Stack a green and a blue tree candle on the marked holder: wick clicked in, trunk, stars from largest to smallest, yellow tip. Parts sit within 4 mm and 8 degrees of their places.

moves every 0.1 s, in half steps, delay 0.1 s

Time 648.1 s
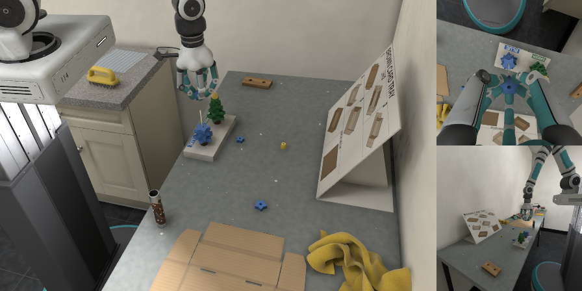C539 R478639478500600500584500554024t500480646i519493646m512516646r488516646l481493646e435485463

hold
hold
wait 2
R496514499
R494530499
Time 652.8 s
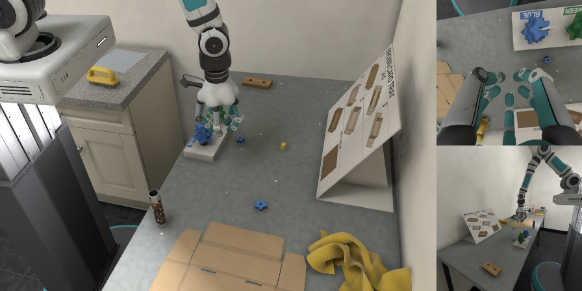C539 R494653451500600501599500515035t500475646i524492646m515521646r485521646l476492646e450496450

R548548416500538498500
R547550418500536498500
R547552418498536500500
R547552420498536500500
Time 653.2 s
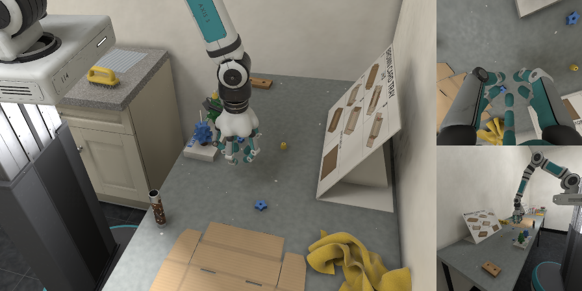C539 R505664434500600501599500487035t500475646i524492646m515521646r485521646l476492646e460507439

R544548428498532498500
R536542437498528498500
R528532452498518498500
R520522465500510498500
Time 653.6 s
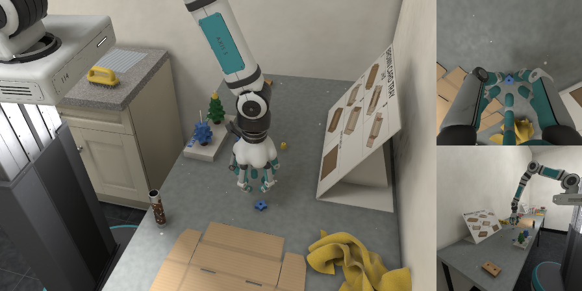C539 R514674419500600500594500465035t500475646i524492646m515521646r485521646l476492646e466520430

R509512479
R504506488
hold
hold
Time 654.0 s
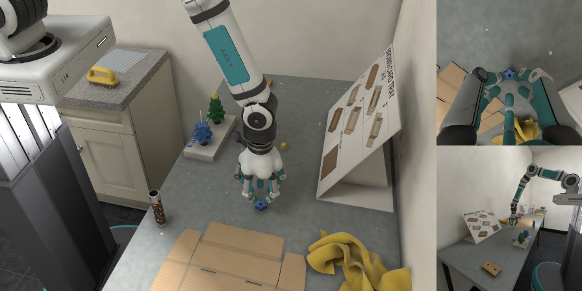C539 R516677415500600501593500463035t500475646i524492646m515521646r485521646l476492646e467525427

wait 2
R498514500500498500500
R498530500500496500500
R498544500500496500500
R498546500
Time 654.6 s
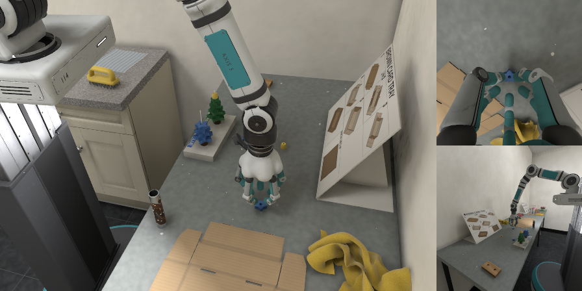C539 R516680415500600500593500464035t500475646i524492646m515521646r485521646l476492646e468528426

R498536500500498500500
R498522500t500501500i499500500m499499500r500499500
R498510500t500504500i495501500m497496500r502497500l503501500
R496504499
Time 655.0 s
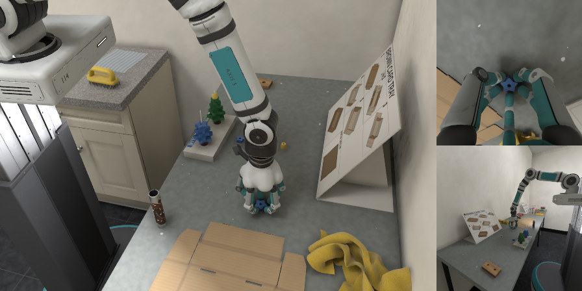C539 R516688415500600500594500466034t500475646i524492647m515520646r485521646l476492646e471535426

Rt500504500m497496500r502497500l504501500
Rt500504500i495502500m497496500r502497500l504501500
Rt500504500r502497500l504501500
Rr502497500l504502500
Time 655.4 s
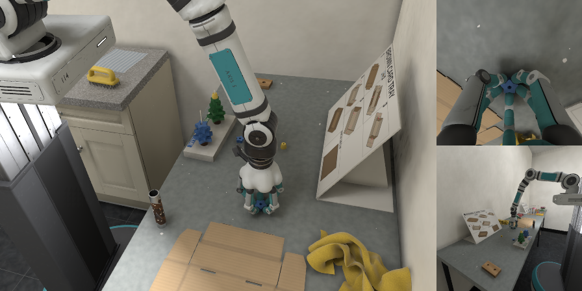C539 R516689415500600500594500466025t500480646i519494647m512516646r487518646l479493646e471535426

Rt500501500i498501499m499498499r501499500l501501500
Rt500503498i494502496m496494496r503496497l505502497
R498498500t500504497i493502495m495493495r504495496l506502496
R498488500i494502497
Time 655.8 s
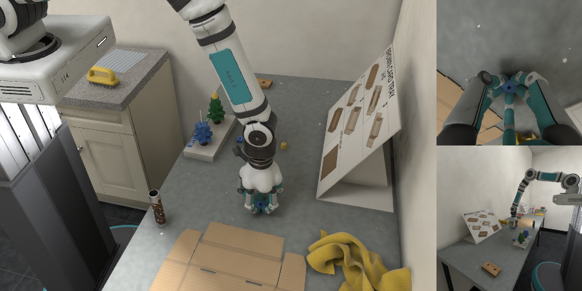C539 R516689415500600500594500466020t500482646i517494646m510514646r489515646l482494646e471535426

R498472502m496495497
R490454515500496500500r503497498l504501498
R479440531500492500500
R466434547500490500500
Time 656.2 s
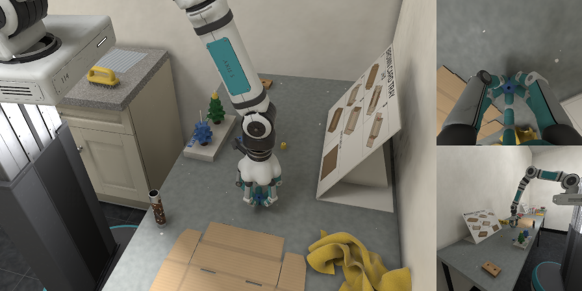C539 R515682417500600500595500467020t500482645i517494646m510514646r489515645l482494645e469530427

R458434560500490500500
R455438570500490500500
R452440573500490500500
R450444575500490500500
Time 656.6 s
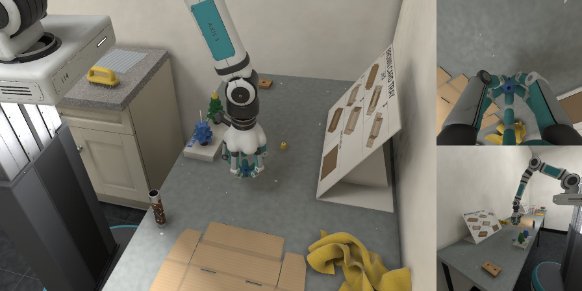C539 R507668431501600500597499475020t500482645i517494646m510514646r489515645l482494645e464515435

R450446575502490500500
R450448575502490502500
R450450575502490502500
R449452577500488502500
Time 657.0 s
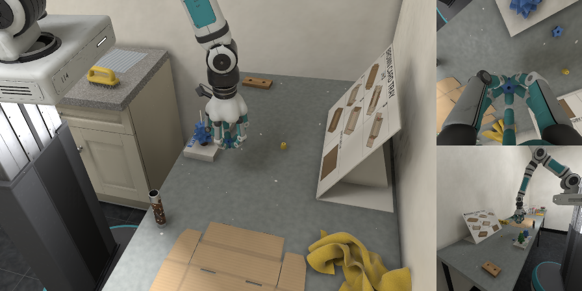C539 R496657447501600500598499482020t500482645i517494646m510514646r489515645l482494645e456502446

R449452577500488500500
R449452577502490500500i494502497m497494497
R450454575502490500500
R453458567502490500500
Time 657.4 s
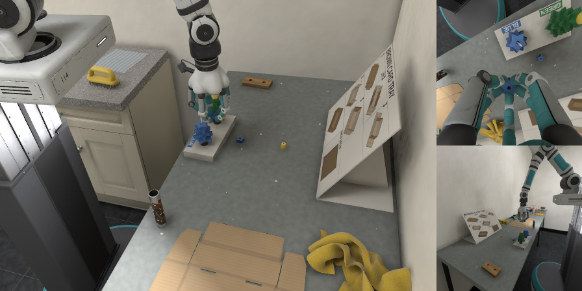C539 R486647464501600500599499490020t500482645i516494646m510514646r489515645l482494645e446492456

R460464559502492502500
R471472544
R479482531500498500500
R485488518
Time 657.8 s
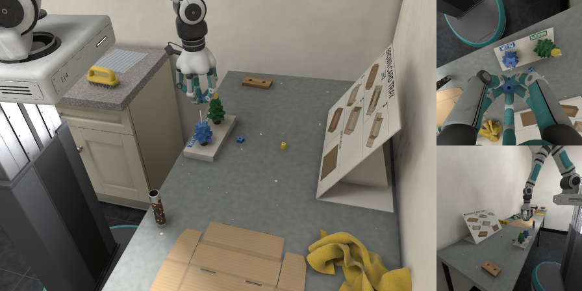C539 R479640476500600500600500495020t500482645i516494646m510514646r489515645l482494645e437486462

R493492509
R496496501
R498498500502500500500
hold
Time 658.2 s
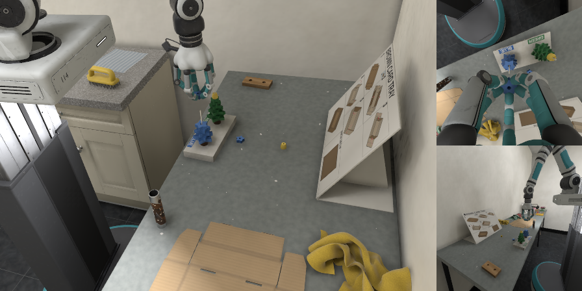C539 R477639478500600500600500495020t500482645i516494646m510514646r489515645l482494645e434485463

hold
R498516498
R496536497
R496546499
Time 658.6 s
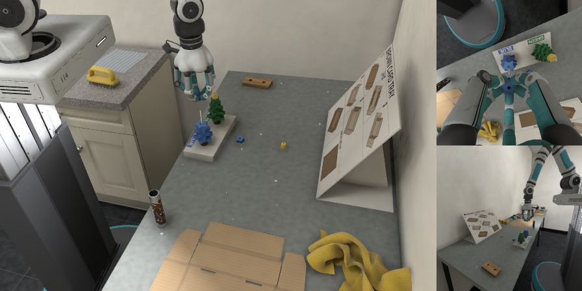C539 R477642478500600500600500495020t500482645i516494646m510514646r489515645l482494645e436486463

R498544500
R498534498r502497499l505500498
R498522498
R498518498
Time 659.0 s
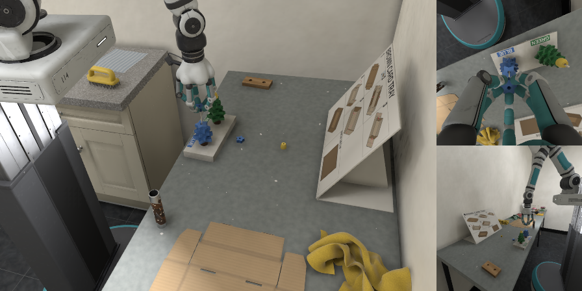C539 R477651478500600500600500495020t500482645i516494646m510514646r489515646l482494645e444492466

R496522499
R496536499
R498550500
R498546498
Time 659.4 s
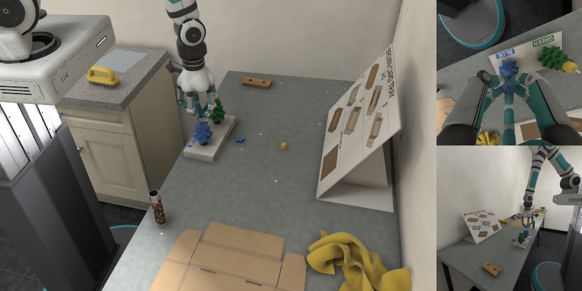C539 R477657478500600500600500495020t500482645i516494646m510514646r489515646l482493645e447496467

R496532497i495501497m498496498r502498498l504501498
R496514497t500501499i498500499m499499499r501499499l501500499
Rt500499500i501500500m500501500r500501500l499500500
hold
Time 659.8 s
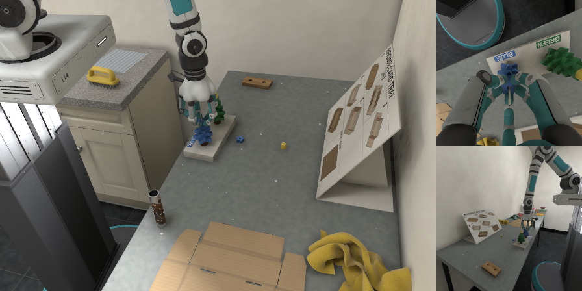C539 R477663478500600500600500495022t500481646i517494646m511515646r488516646l481493646e452502469

Rt500499500i501500500m501501500r499501500l499500500
Rt500499500i501500500r499501500l499499500
Rt500499500i501499500m501501500r499501500l499499500
hold
Rt500499500i502499500m501501500
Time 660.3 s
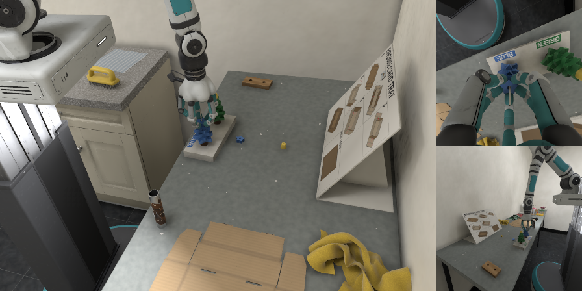C539 R477663478500600500600500495024t500480646i518494646m511516646r488516646l480493646e452502469

Rt500498500i503499500m501502500r499501500l499500500
Rt500498501r499501501l498500501
R498496500t500500501i500500501m500500501r500500501l499501501
R498486500t500501500i497501499m499498499r502498499l502501499
R498470498t500505498i492503497m496494497r505494497l507503497
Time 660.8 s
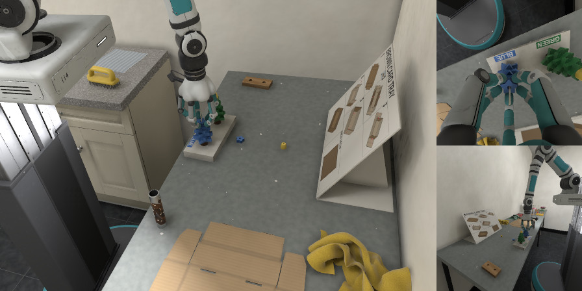C539 R477663478500600500600500495028t500478646i521493647m513518646r487518647l479493646e452501469

R498450498t500501500i499501500m500499500r501499500l501500500
R498436498500502500500t500499501i502500501m501501501r499502501
R498438500500510500500r498503502l497499502
R504446501500522500500
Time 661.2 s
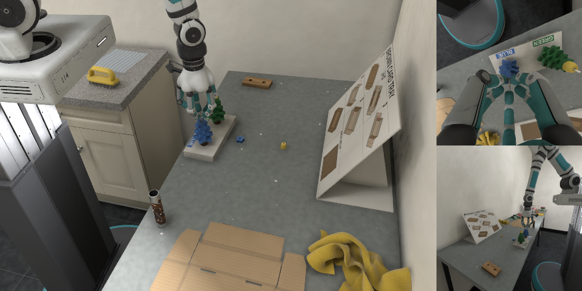C539 R477654478500600500600500495023t500480646i518494646m511515646r489515646l482494646e446495467

R516462502500530500500
R529480507500532500500
R535502510500534502500
R537516510500536502500
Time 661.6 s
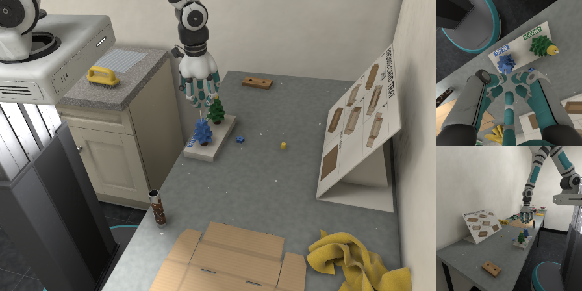C539 R481646479501600500597499475026t500479647i520494646m512517646r488517647l480493646e441490465

R535526508500538500500
R533530507500538498500
R531532507500538498500
R531532509500538498500
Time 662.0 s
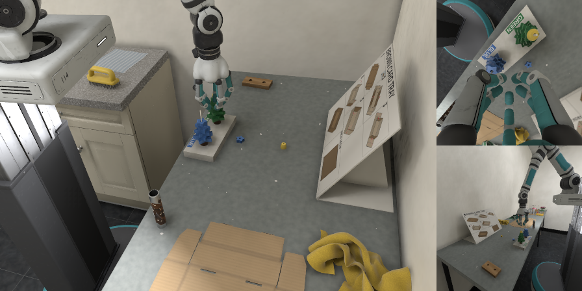C539 R489651481500600500586500450026t500479647i520494646m512517646r488517647l480493646e447496467

R531532509500536500500
R529534509500536500500
R529534507500538498500
R527536506500538498500
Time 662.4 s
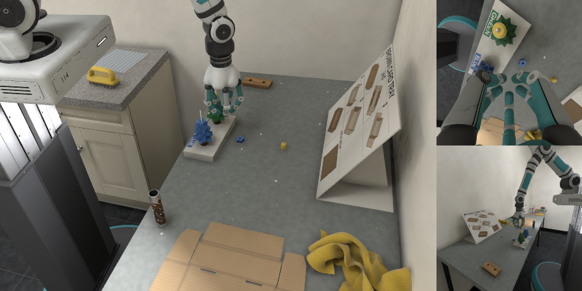C539 R496659483500600500569500428026t500479647i520494646m512517646r488517647l480493646e454504469

R527536506500536498500
R525538506500536498500
R523538506500536498500
R520540503500536500500
